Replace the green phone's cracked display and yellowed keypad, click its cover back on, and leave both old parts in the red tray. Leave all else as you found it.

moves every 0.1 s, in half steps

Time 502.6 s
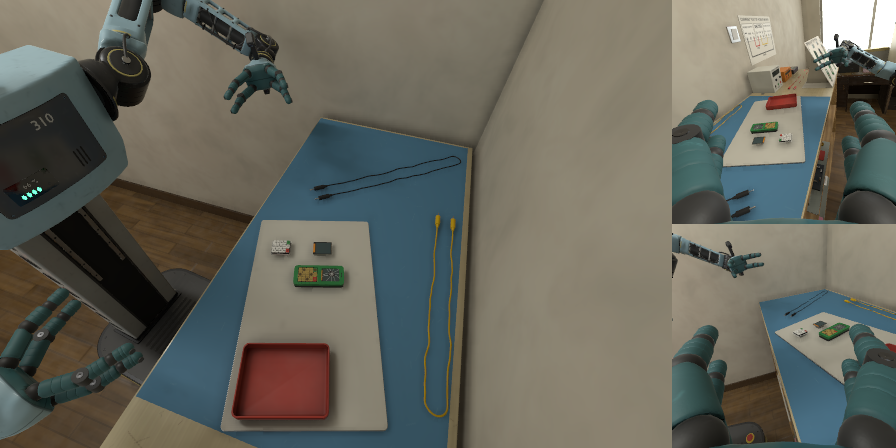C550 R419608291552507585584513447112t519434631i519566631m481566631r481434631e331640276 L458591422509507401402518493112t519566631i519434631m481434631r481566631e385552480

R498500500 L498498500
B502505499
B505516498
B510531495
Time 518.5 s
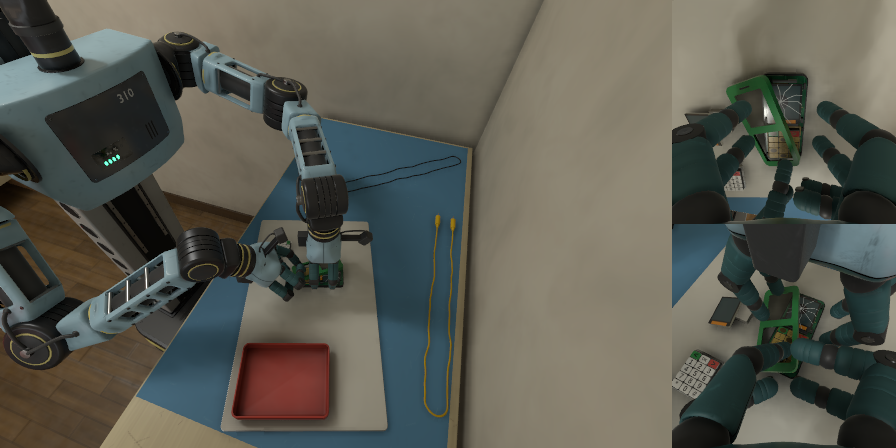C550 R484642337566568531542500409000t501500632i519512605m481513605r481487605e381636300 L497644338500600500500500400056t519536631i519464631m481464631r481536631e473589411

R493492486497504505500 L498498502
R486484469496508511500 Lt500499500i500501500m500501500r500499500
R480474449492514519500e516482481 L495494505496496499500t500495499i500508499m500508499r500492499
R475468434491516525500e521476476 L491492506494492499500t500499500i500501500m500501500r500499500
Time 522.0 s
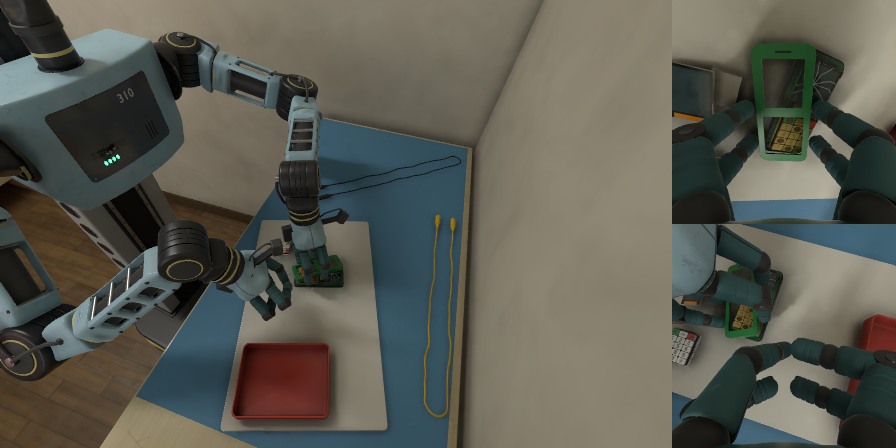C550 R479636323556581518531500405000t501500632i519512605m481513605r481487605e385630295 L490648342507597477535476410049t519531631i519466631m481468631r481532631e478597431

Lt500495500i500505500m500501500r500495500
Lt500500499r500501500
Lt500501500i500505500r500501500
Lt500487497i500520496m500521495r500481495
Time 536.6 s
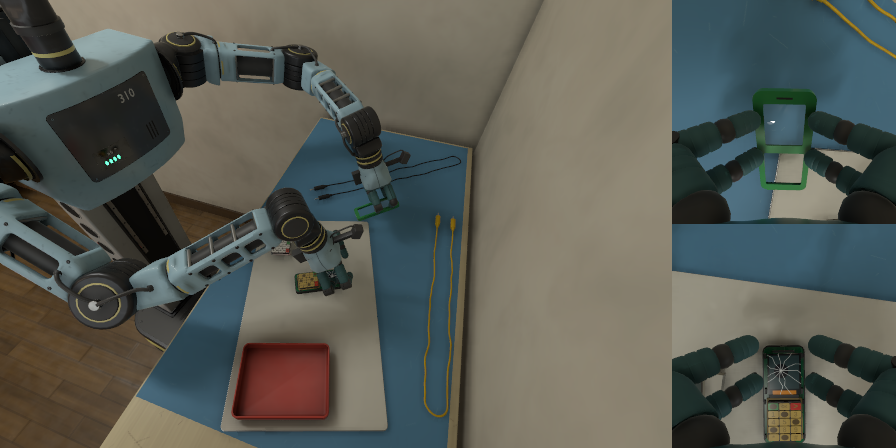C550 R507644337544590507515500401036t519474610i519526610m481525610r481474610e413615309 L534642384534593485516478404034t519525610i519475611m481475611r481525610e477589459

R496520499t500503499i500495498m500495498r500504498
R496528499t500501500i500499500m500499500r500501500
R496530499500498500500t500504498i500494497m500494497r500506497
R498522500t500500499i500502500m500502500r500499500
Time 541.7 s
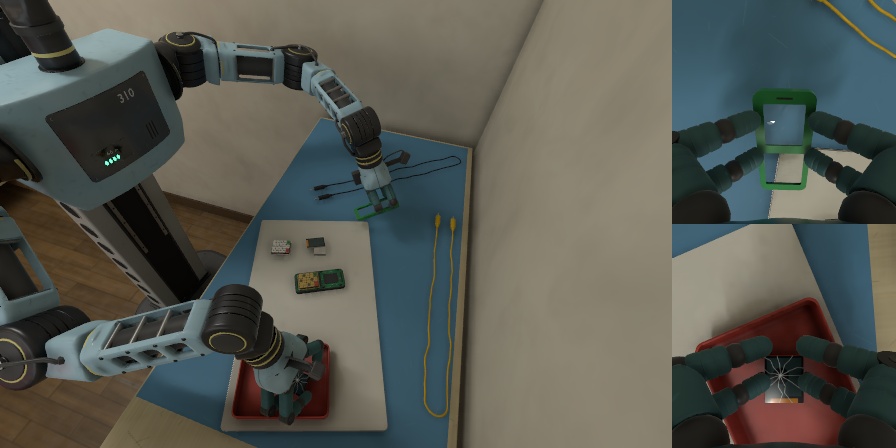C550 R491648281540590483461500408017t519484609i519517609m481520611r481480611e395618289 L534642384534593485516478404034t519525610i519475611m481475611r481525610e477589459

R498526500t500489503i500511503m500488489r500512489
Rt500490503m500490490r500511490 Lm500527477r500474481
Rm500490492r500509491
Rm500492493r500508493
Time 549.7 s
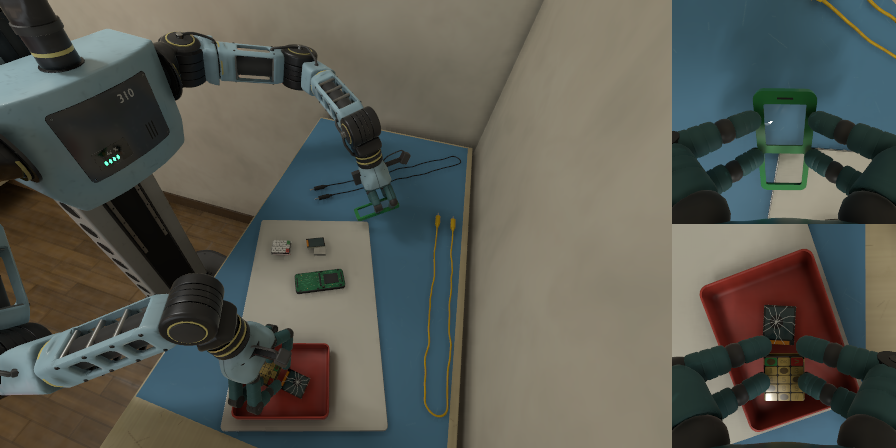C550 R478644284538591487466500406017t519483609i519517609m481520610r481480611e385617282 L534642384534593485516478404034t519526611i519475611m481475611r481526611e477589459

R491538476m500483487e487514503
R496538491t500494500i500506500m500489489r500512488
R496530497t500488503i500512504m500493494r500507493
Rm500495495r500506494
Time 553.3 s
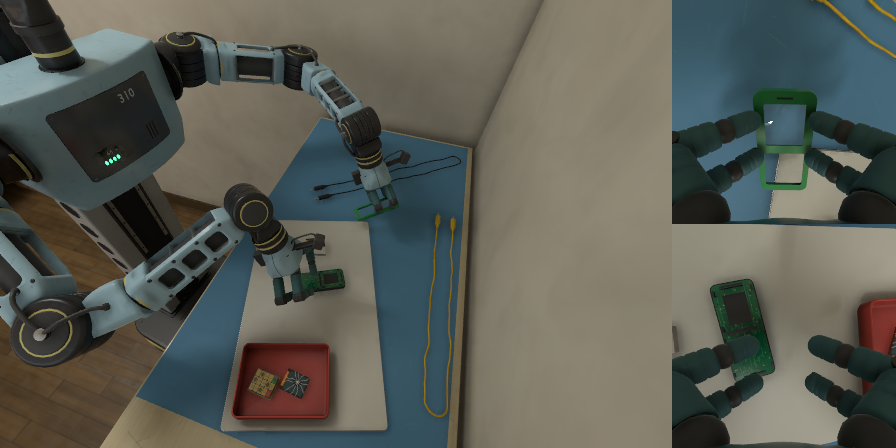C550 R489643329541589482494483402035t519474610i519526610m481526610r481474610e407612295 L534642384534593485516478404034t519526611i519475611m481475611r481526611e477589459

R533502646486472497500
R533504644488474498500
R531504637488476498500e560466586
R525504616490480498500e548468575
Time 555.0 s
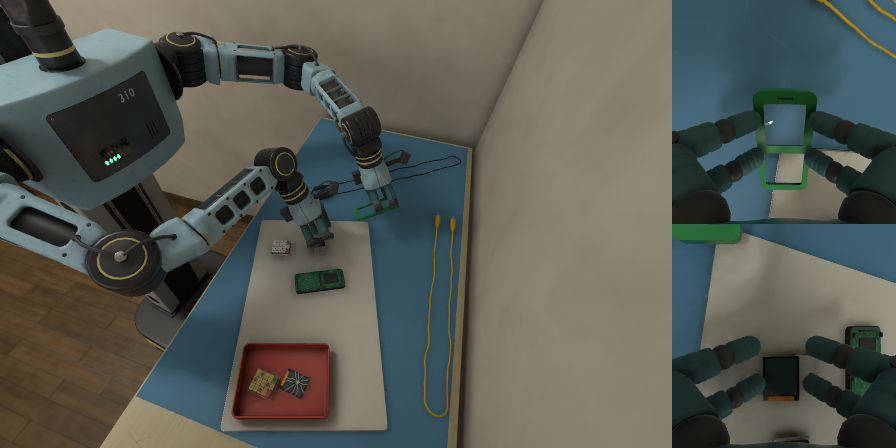C550 R498649363547586482514472405033t519475609i519524609m481524609r481476609e421605316 L534642384534593485516478404034t519526611i519475611m481475611r481526611e477589459

R496520499
hold
hold
Rt500504499i500495500m500495500r500505500
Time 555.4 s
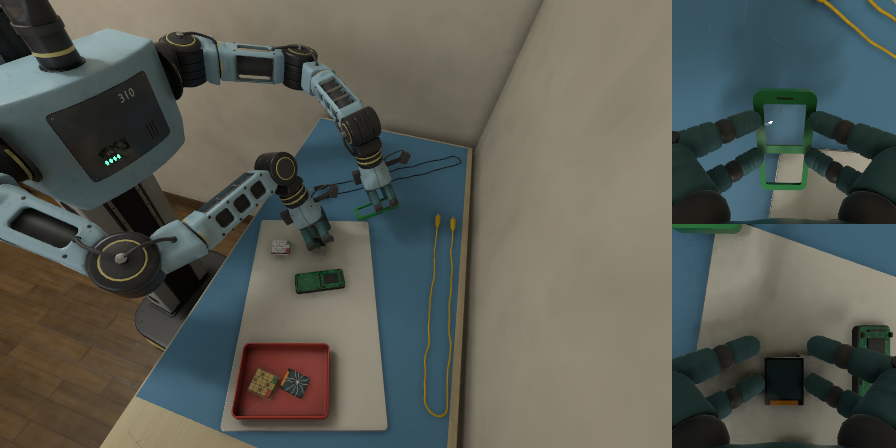C550 R498651363547587483515473405034t519475610i519525609m481525609r481476609e421606315 L534642384534593485516478404034t519526611i519475611m481475611r481526611e477589459

hold
Rt500505499i500495500m500495500r500505500
Rt500505500i500495500m500495500r500505500
Rt500505500
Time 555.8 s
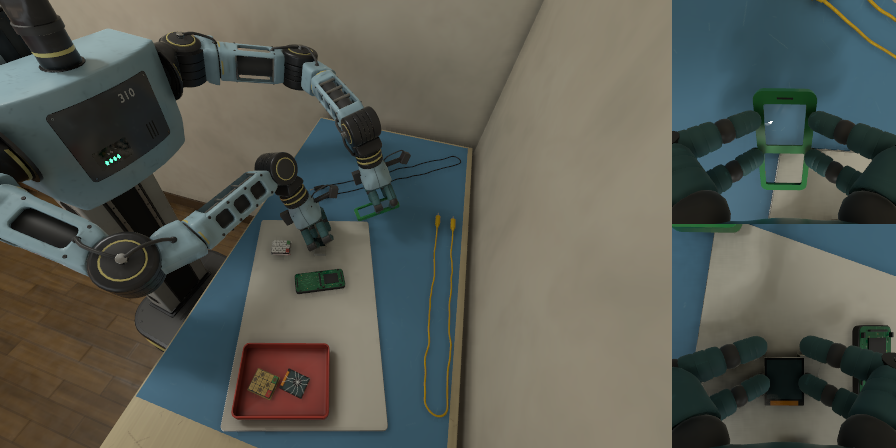C550 R498651363547587483515473405021t519481609i519519609m481520609r481480609e421606315 L534642384534593485516478404034t519526611i519475611m481475611r481526611e477589459

Rt500503498i500495497m500494496r500506496
Rt500506495i500489492m500487491r500513491
Rt500507493i500486489m500483487r500517487
Rt500505496i500491493m500484488r500516488
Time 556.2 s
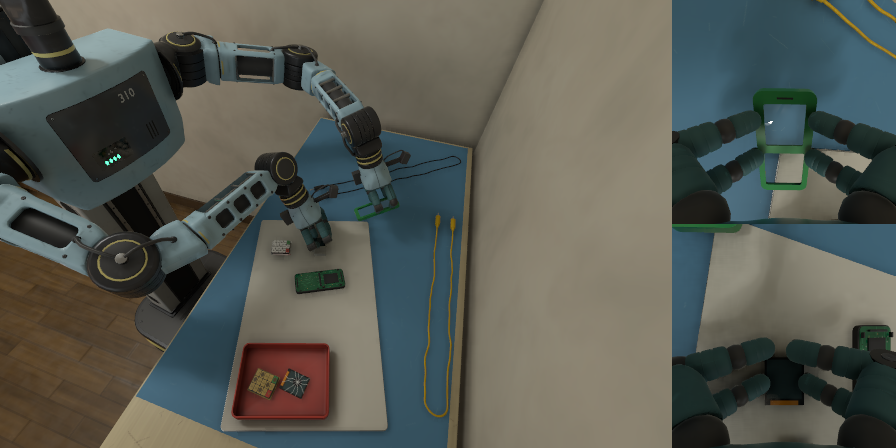C550 R498651363547587483515473405004t519487606i519507601m481520609r481480609e421606315 L534642384534593485516478404034t519526611i519475611m481475611r481526611e477589459

R498494500t500502497i500498499m500486490r500514490
R498486500t500496503i500511508m500496499r500504499
R498476500
R496468499i500509507m500495499r500505499
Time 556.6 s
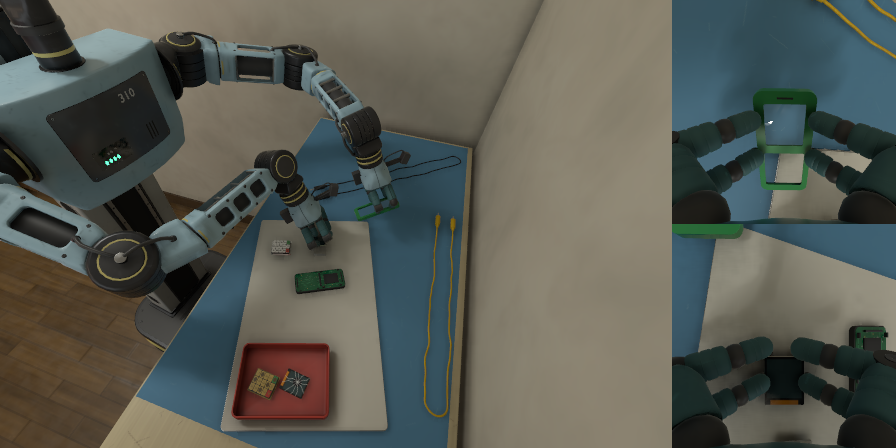C550 R498649363547587483515473405014t519484608i519514607m481520610r481480610e421606315 L534642384534593485516478404034t519526611i519475611m481475611r481526611e477589459

R496464499m500494499r500506499
R498464500m500493498
R498472500r500507497
Rm500492496
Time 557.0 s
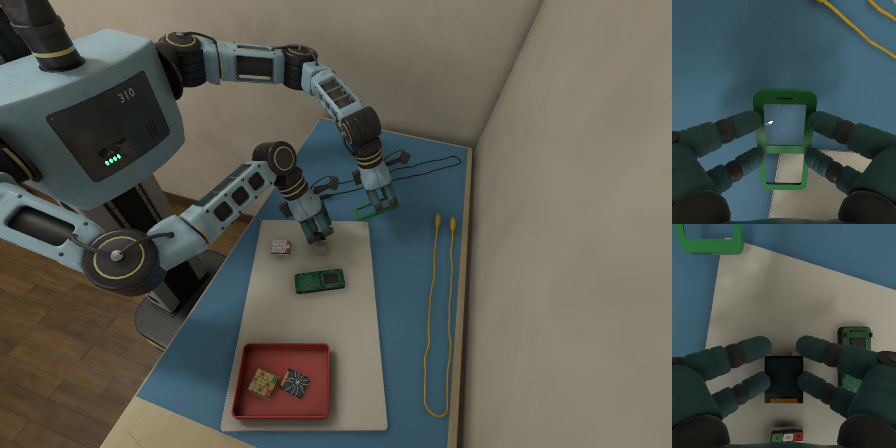C550 R498644363547587483515473405017t519483609i519517609m481520611r481480611e422604315 L534642384534593485516478404034t519526611i519475611m481475611r481526611e477589459

Rr500508496
Rm500492495r500509495
Rm500491495
Rm500491494r500510494
Rm500490494
Rm500490493r500511493
R496500497m500489493r500512492
Rm500489492
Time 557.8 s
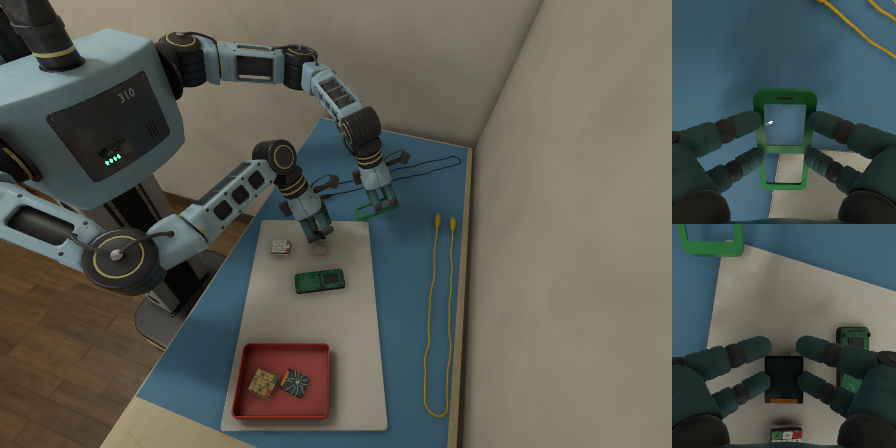C550 R498644363547587483515473405017t519483609i519517609m481520611r481480611e422603315 L534642384534593485516478404034t519526611i519475611m481475611r481526611e477589459

Rm500488492r500513491
Rm500488491
Rm500487491r500514490
Rm500487490
Rm500486490r500514489
Rr500515489
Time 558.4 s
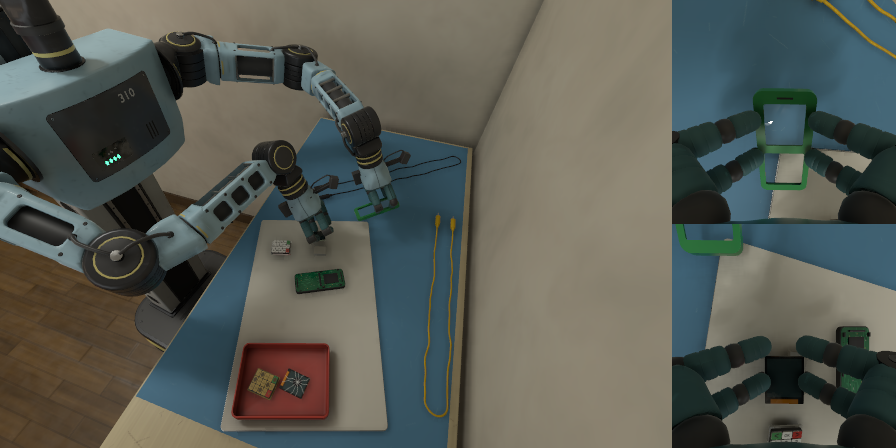C550 R498644363547587483515473405017t519483609i519517609m481520611r481480611e422603315 L534642384534593485516478404034t519526611i519475611m481475611r481526611e477589459

R500496490502500500500m500485489
R507494477508500502500r500515488
R514492454516500501500m500484488r500516488
R523492429526500503500 Lt500482490i500526481m500526480r500473477
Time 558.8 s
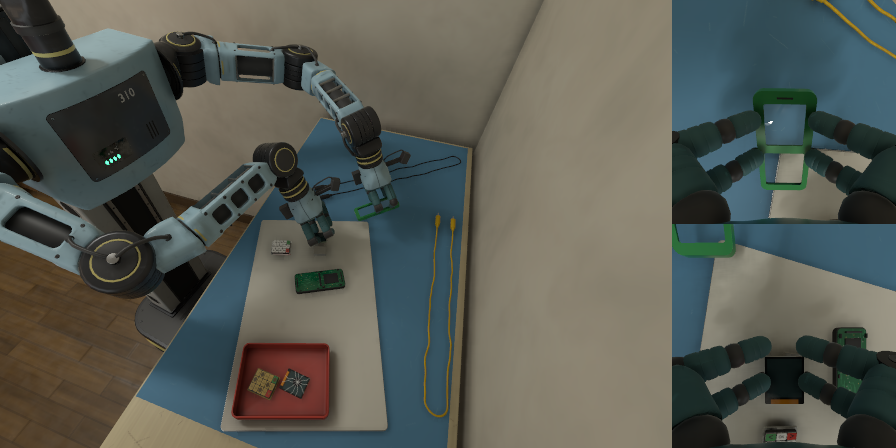C550 R499643360546587485515476404017t519483609i519517609m481520611r481480610e421603313 L534642384534593485516478404034t519526611i519475611m481475611r481526611e477589459

R529494410530500502500m500483487r500517487
R536496395532498503500
R536500395528498502500m500482486r500517486
R532506406526498503500r500518486
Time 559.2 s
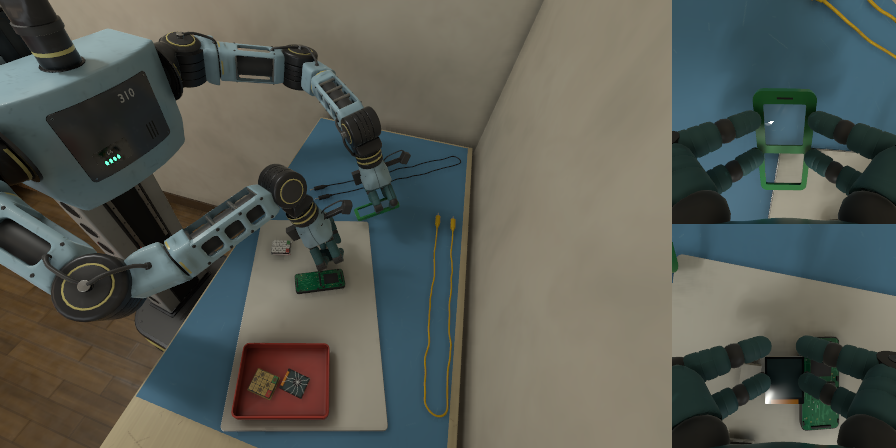C550 R504643347544590500516492402017t519483609i519517609m481520611r481481610e417604304 L534642384534593485516478404034t519525611i519475611m481475611r481525610e477589459

R521514429518500502500m500481485
R511522455512500500500r500519485
R505524477m500481484
Rm500480484r500519484
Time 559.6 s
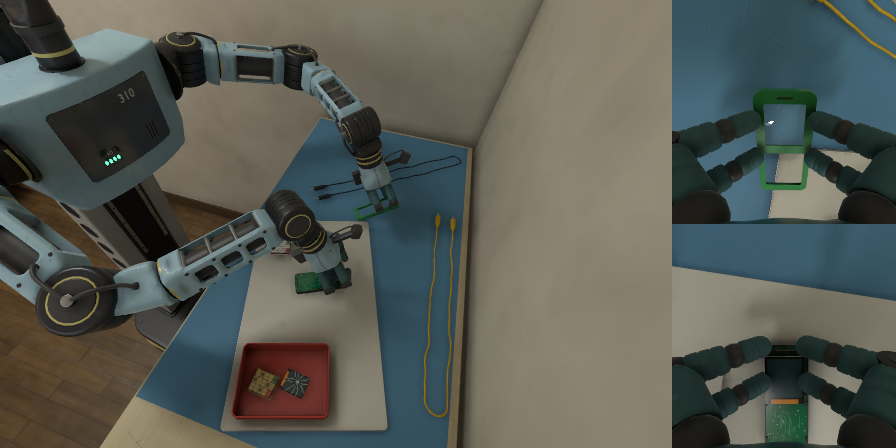C550 R507646338543590507516500401017t519483609i519517609m481520611r481481610e415605300 L534642384534593485516478404034t519525611i519475611m481475611r481525610e477589459

Rm500480483r500520484
Rr500520483
Rm500479482
Rr500521482
Rm500478481
R496500499m500478480
R496502499r500522481
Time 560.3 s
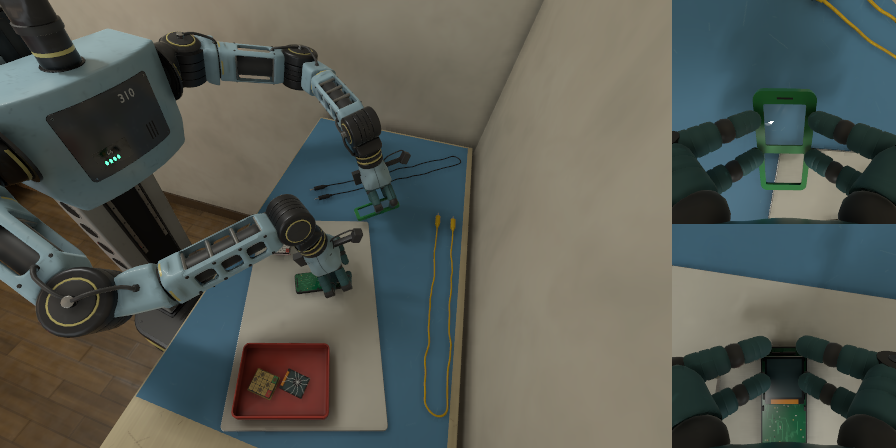C550 R507647338544590507516500401017t519483609i519517609m481520611r481481610e414605300 L534642384534593485516478404034t519525611i519475611m481475611r481525610e477589459

R496506499m500477479
R496510499r500522480
R498510500m500477478r500523480
R498508500m500476478r500523479
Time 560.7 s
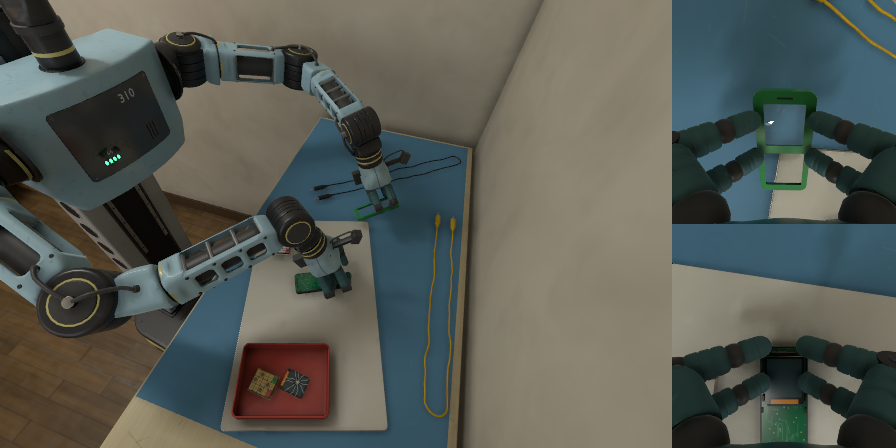C550 R507649338544590507516500401017t519483609i519517609m481520611r481481610e414606300 L534642384534593485516478404034t519525611i519475611m481475611r481525610e477589459

Rt500490502i500510502m500484484r500515485e502508509
Rt500489503i500511503m500485486r500514487
Rm500486486r500513487
Rm500488489r500512489
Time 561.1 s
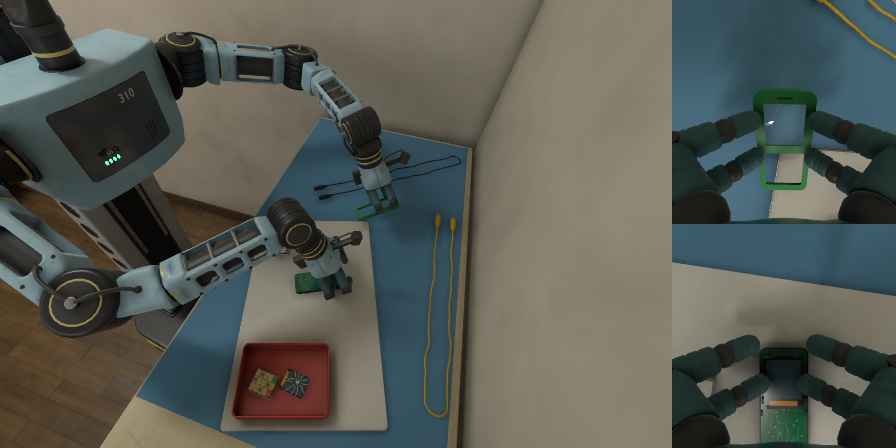C550 R507649338543590507516500401036t519474611i519526612m481519608r481480609e414607301 L534642384534593485516478404034t519525611i519475611m481475611r481525610e477589459

Rm500489490r500512490
Rm500490492r500511492
Rm500491494r500510493
Rm500492496r500509495
R498500500m500494497r500508496
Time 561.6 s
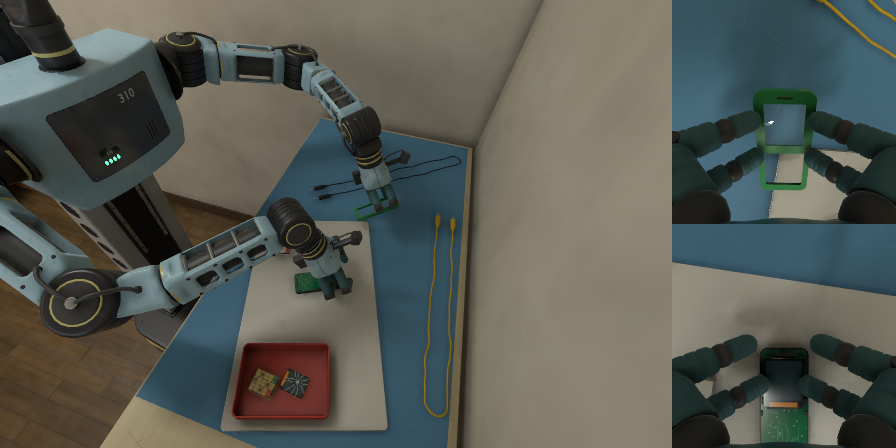C550 R507649338543590507516500401039t519473612i519527612m481520607r481480608e414607301 L534642384534593485516478404034t519525611i519475611m481475611r481525610e477589459

Rm500495498r500507497
Rm500496499r500505498
Rm500497500r500504499
Rm500498500r500502499
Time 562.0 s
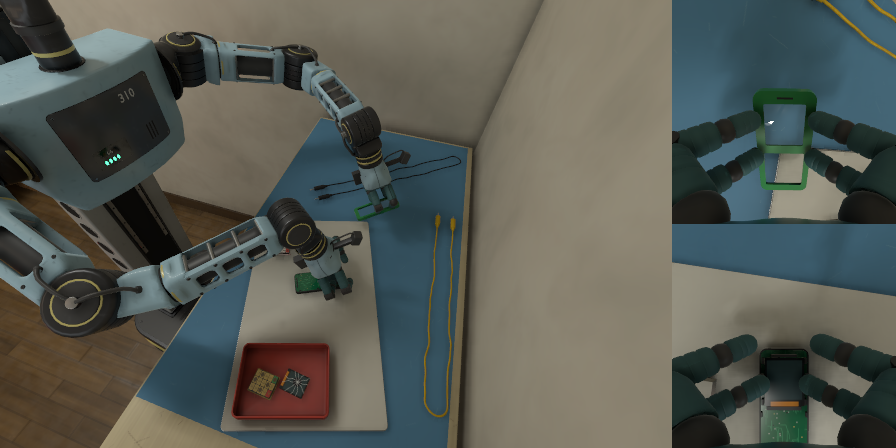C550 R507649338544590507516500401039t519473612i519527612m481520609r481480608e414607301 L534642384534593485516478404034t519525611i519475611m481475611r481525610e477589459

Rm500500501r500501500
Rm500501501r500499501
Rm500502501r500498501
Rm500505502r500495502
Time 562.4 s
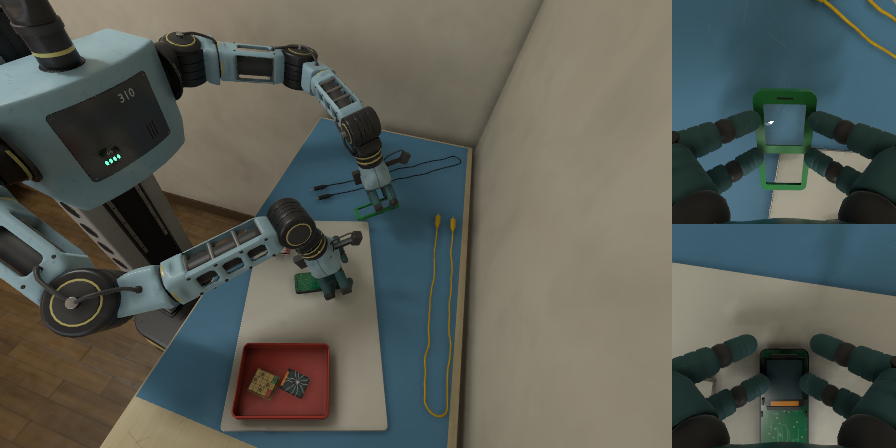C550 R507649338544590507516500401039t519473612i519527612m481521610r481479609e414607301 L534642384534593485516478404034t519525611i519475611m481475611r481525610e477589459

Rm500506502r500494503
Rr500494502
Rm500503501
hold
hold
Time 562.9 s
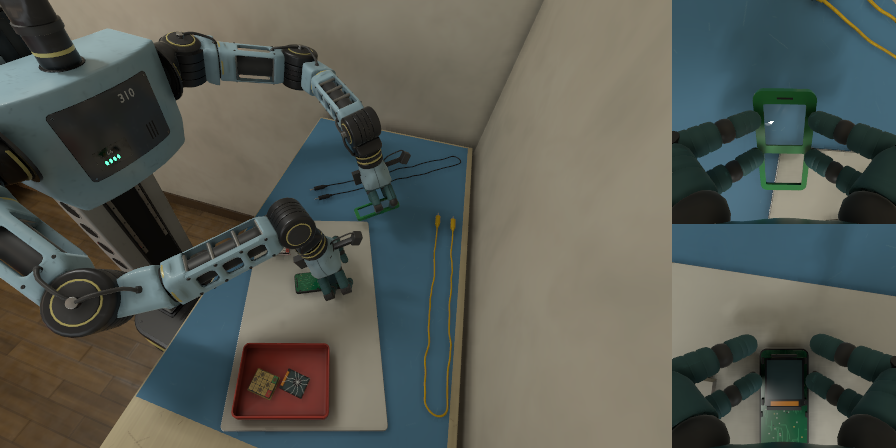C550 R507649338544590507516500401039t519473612i519527612m481527612r481473611e414607301 L534642384534593485516478404034t519525611i519475611m481475611r481525610e477589459

R494480501t500502499i500498499m500498499r500502499
R486464507500502500500t500504499i500495498m500495498r500506498
R463454523500506502500t500502499i500498499m500498499r500502499
R434460543500512502500t500499500i500501500m500502500r500499500
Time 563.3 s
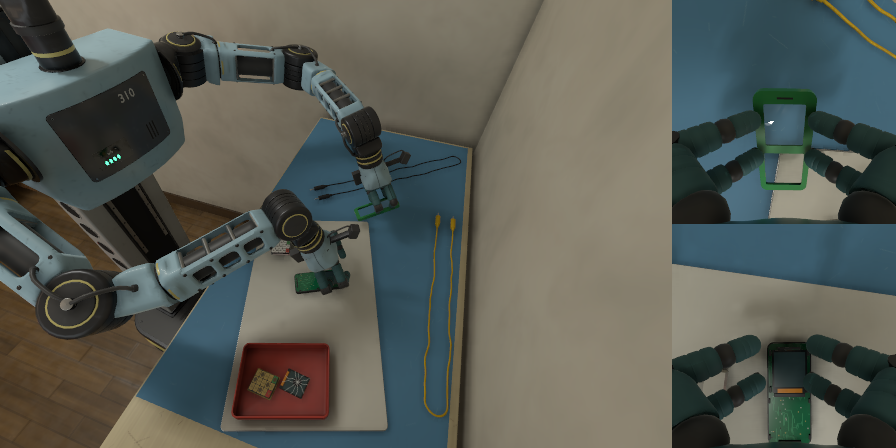C550 R505645339543590507515500401033t519475611i519525611m481524610r481476610e414606300 L534642384534593485516478404034t519525611i519475611m481475611r481525610e477589459

R406472560499516504500r500497501
R389486571499518504500i500502500
R383496574499518506500
R385504572499518506500e485530503
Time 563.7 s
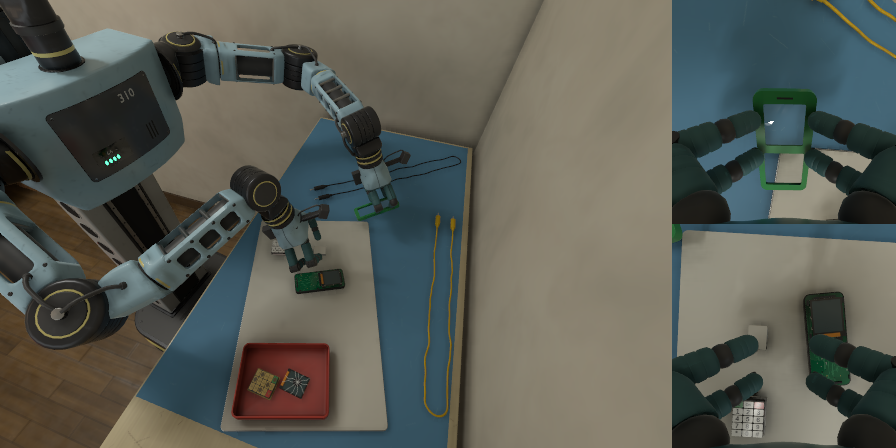C550 R489642350543590502506500400037t519473611i519527611m481526611r481474611e411608297 L534642384534593485516478404034t519525611i519475611m481475611r481525610e477589459

R403508562499516506500
R425508548
R451506529
R472502515502504502500
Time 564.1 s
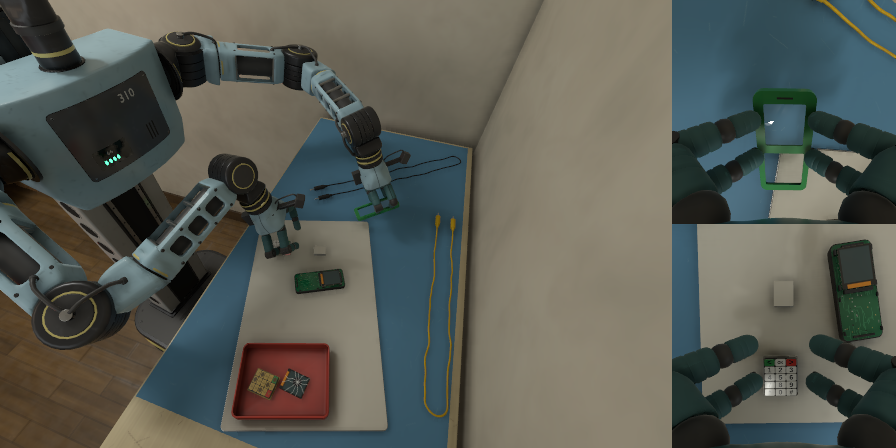C550 R478643357541591499500499400037t519473611i519527611m481526611r481474611e409611298 L534642384534593485516478404034t519525611i519475611m481475611r481525610e477589459

hold
hold
hold
hold
R498512500m500499500
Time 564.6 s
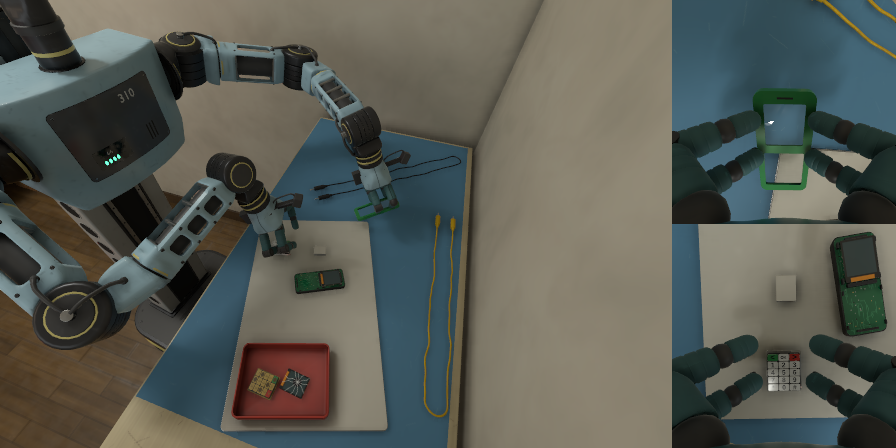C550 R477643357541591500499500400037t519473611i519527611m481526611r481474611e409612299 L534642384534593485516478404034t519525611i519475611m481475611r481525610e477589459

R498524500500498500500t500504499i500494498m500494498r500506498
R498532500t500502499i500498499m500499499r500501499
R498534502t500505497i500492496m500492496r500508496
R496526501t500499499i500501500m500502500r500499500
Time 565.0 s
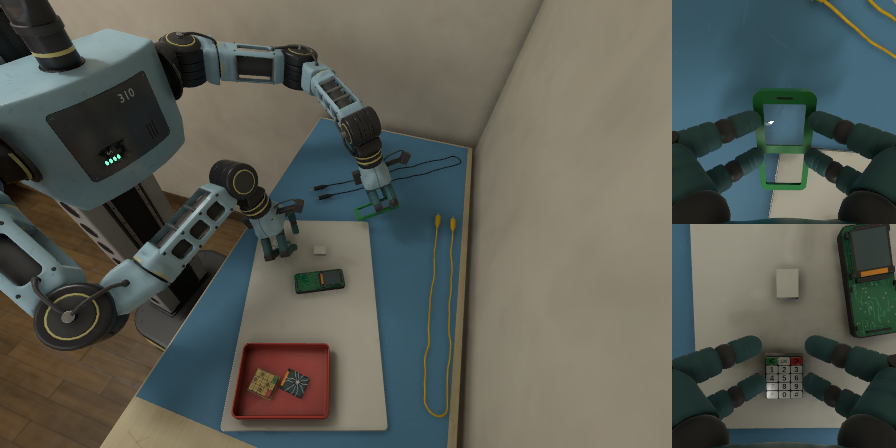C550 R477648357540591500500500400029t519477609i519522609m481522609r481478609e408613299 L534642384534593485516478404034t519525611i519475611m481475611r481525610e477589459

Ri500502500m500502500r500498500
hold
Rt500505500i500495500m500495500r500505500
Rt500505500i500495500m500495500r500505500
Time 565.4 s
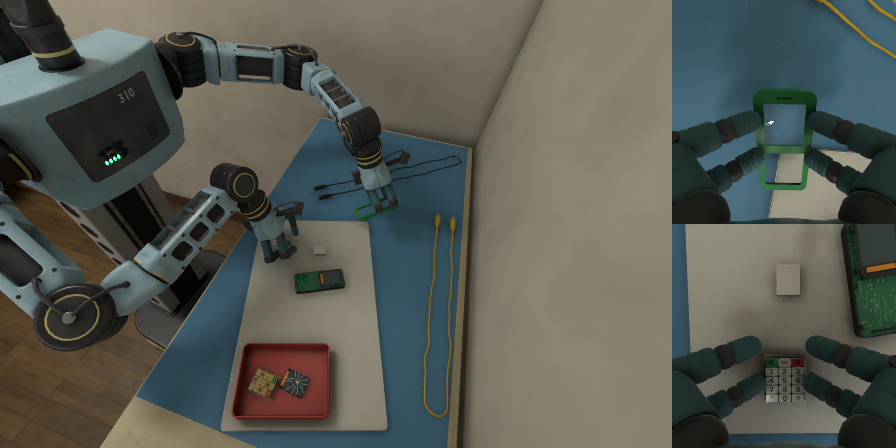C550 R477650357541591500500500400029t519477609i519522609m481522609r481478609e408614299 L534642384534593485516478404034t519525611i519475611m481475611r481525610e477589459

Rt500505500i500495500m500495500r500505500
Rt500501500i500499500m500499500r500501500
Rt500503498i500495497m500494497r500506497
Rt500503498i500495497
Rt500504498i500494497m500493496r500507496
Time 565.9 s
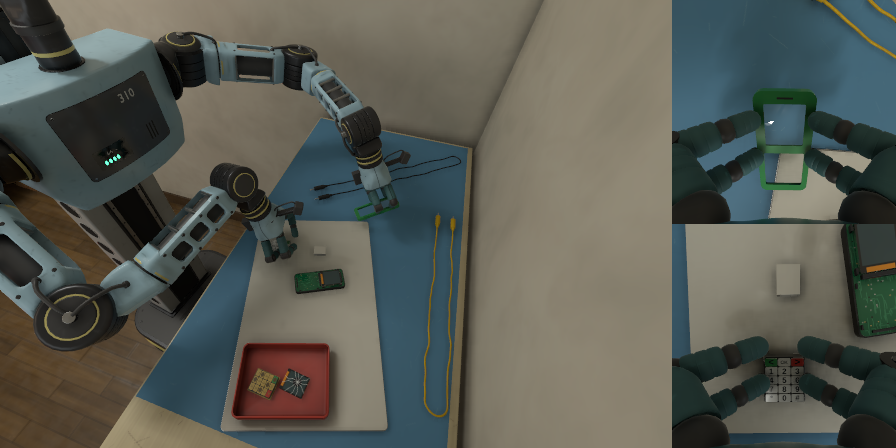C550 R477649357541591500500500400018t519482608i519517608m481520609r481480609e408614299 L534642384534593485516478404034t519525611i519475611m481475611r481525610e477589459

Ri500496498m500492496r500508496 Li500526482m500526481r500473476
Rt500502499i500497498m500491495r500509495
Rt500502499i500497499
R498498498t500502499i500497499m500490494r500510494
